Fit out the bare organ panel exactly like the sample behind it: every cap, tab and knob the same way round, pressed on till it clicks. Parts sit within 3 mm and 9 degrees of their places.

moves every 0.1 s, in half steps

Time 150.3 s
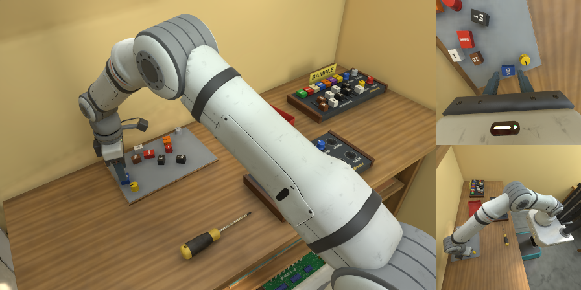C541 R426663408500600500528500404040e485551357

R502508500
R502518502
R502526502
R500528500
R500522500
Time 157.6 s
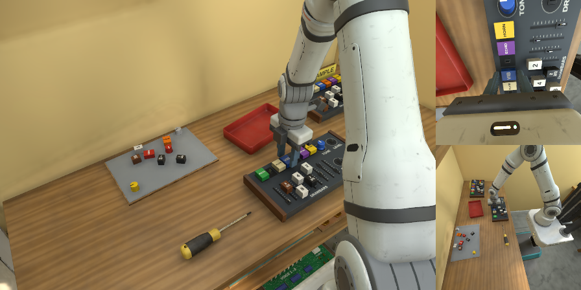C541 R540661415500600500556500417039e545523365

R474466502500492500495
R440476507500482500500
R410488512500472500500
R389498516500466500500
R381500516500464500500
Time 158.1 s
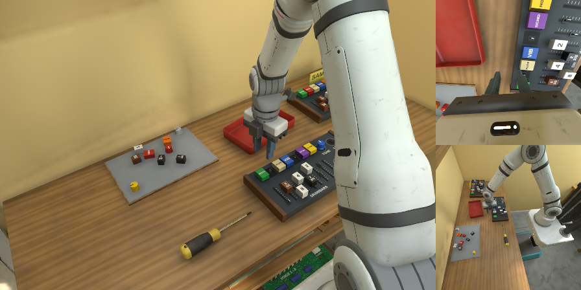C541 R521657417500600500571500430034e537522362

R379500516500462500500
R379500516500462500500
R379502518500462502500
R379504516500462502500
R379510516500462502500
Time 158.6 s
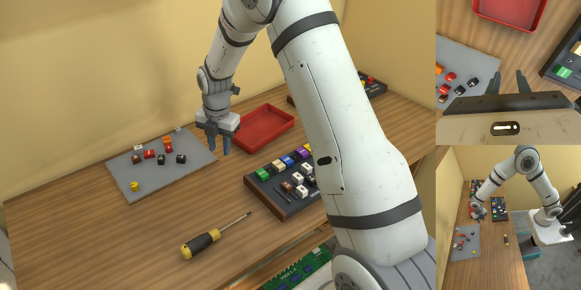C541 R491657422500600500590500457034e521529364

R381516516500464500500
R391520516500466500500
R405520513500470502500
R426516510500478502500
R450510507500484502500
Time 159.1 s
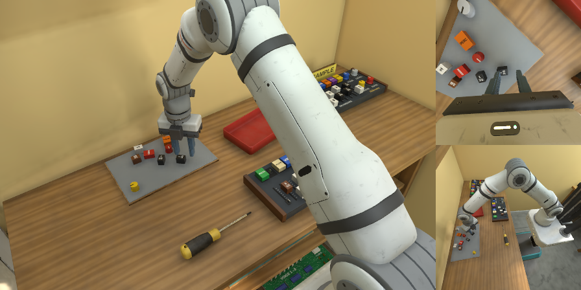C541 R467662425500600500598500481034e507540367

R474506504
R488502503
hold
hold
hold
hold
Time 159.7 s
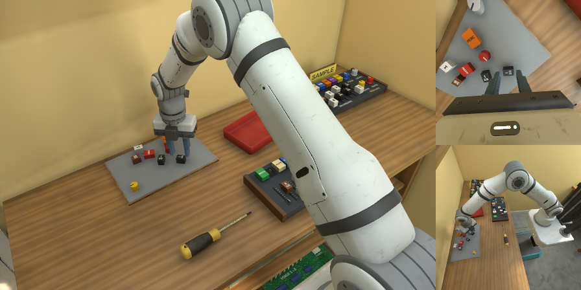C541 R465663426500600500599500483034e505542367

R500508500
R500518500500498500500
R500528500
R500528500
R500522498
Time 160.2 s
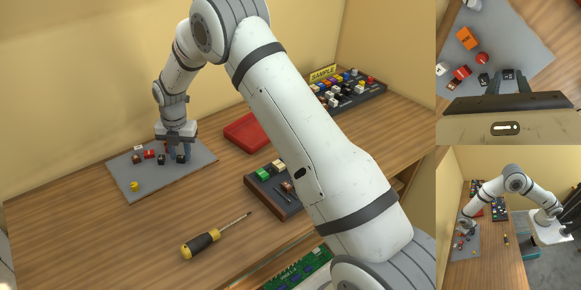C541 R465668426500600500599500484034e504545369

R500514500
R500506500
hold
hold
R500500500500500500466
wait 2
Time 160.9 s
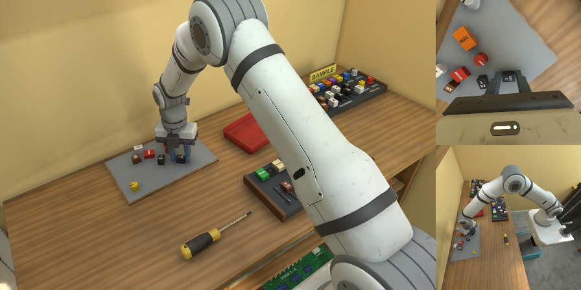C541 R464669426500600500599500484029e503546369

hold
hold
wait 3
R500486498
R502470498
R512448497500504500500
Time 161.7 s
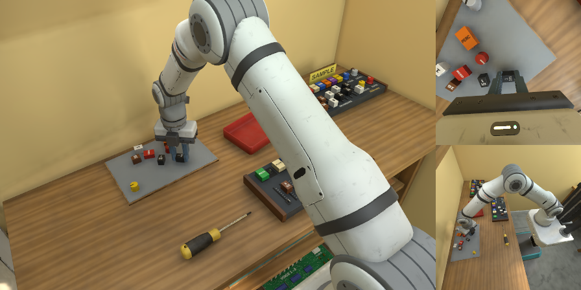C541 R464667425500600500599500484025e504544369

R527436494500508500500
R561444487500514500500
R591462478500520500500
R613484473500526498500
R619494472500530498500
